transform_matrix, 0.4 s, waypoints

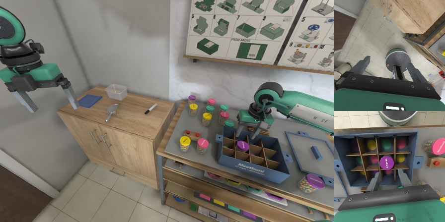R 468 -405 127, 0 0 -100, 35 94 0, 52. L 500 284 334, 0 0 -100, 0 -100 0, 110. Base. Camera 138 -12 577, 76 -10 -64, -14 -99 0
right matrix: -0.937 0.349 0.002 0.468 0.349 0.937 -0.001 -0.405 -0.002 0.000 -1.000 0.127; gripper: 0.052
left matrix: 1.000 -0.001 -0.002 0.500 -0.001 -1.000 0.000 0.284 -0.002 0.000 -1.000 0.334; gripper: 0.110
base: 0.000 0.000 0.000

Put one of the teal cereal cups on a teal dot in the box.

right matrix: -0.997 0.076 0.003 0.579 0.076 0.997 -0.005 -0.411 -0.004 -0.005 -1.000 0.110; gripper: 0.064
left matrix: 1.000 -0.001 -0.002 0.501 -0.001 -1.000 0.000 0.284 -0.002 0.000 -1.000 0.333
